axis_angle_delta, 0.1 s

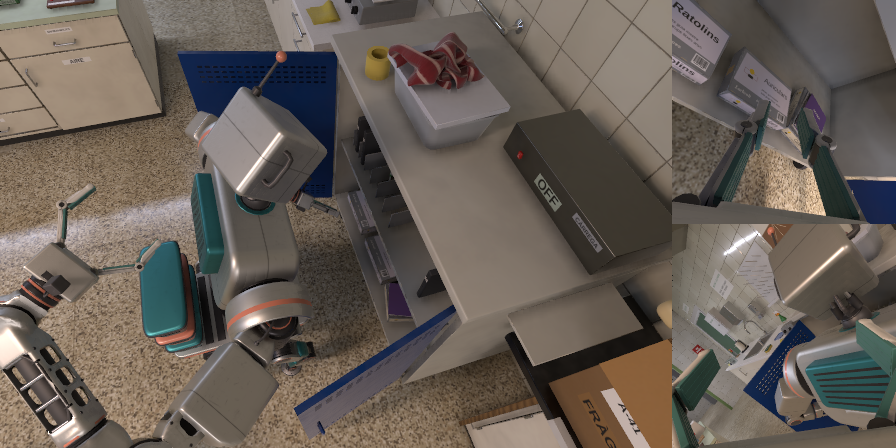R -90 -84 1123, 77 63 4, 55 -64 -53, 144. L 468 310 310, 80 -37 -48, 3 -76 65, 34. Camera 159 -598 1792, 17 49 -86, 96 -29 3

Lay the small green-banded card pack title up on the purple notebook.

left position: -1.3 -0.1 0.9; rotation: 0.91 -0.18 0.37 11.4; gripper: 3.2
